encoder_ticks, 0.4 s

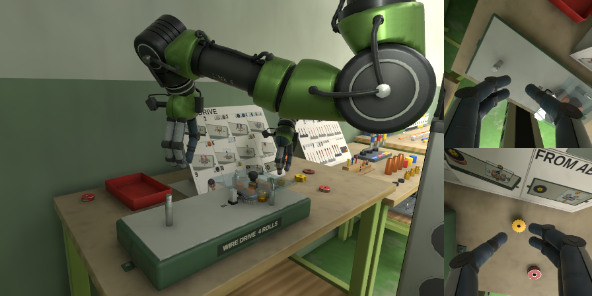R joints 22 -14 100 35 -106 63, 335 -257 63, 0 0 -100, 15 -99 0, 31, tips 0 -25 145, 12 24 146, -12 24 147. L joints 12 -19 126 41 -100 104, 349 206 193, 0 0 -100, 28 -96 0, 22, tips 0 20 146, 12 -19 146, -12 -20 147. Torso joints 828. Base. Camera -65 609 360, 59 -77 -24, -79 -62 3
2295,1890,3187,2447,844,2769,31,0,-25,145,12,24,146,-12,24,147,2184,1836,3479,2509,907,3235,22,0,20,146,12,-19,146,-12,-20,147,828,0,0,2048

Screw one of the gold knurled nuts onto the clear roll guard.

2294,1902,3120,2439,890,2738,31,0,-25,146,12,24,146,-12,23,147,2184,1836,3479,2509,907,3235,22,0,20,146,12,-19,147,-12,-20,147,828,0,0,2048
